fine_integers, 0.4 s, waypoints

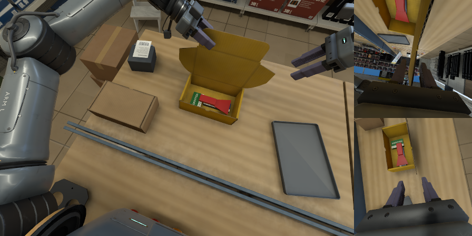R 631 -237 1112, -2 45 -89, 100 0 -2, 46. L 645 51 1123, -1 -86 -50, 100 0 -2, 37. Base. Camera 213 19 1466, 34 12 -93, 34 -94 0
63148,-23679,111219,-19568,-19501,-4490,4598,64516,5077,112322,15801,15982,-9258,3668,0,0,0

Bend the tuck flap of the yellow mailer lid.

63147,-23677,111221,-19568,-19501,-4491,4598,64514,5091,112333,15802,15976,-9257,48,-1,17,0
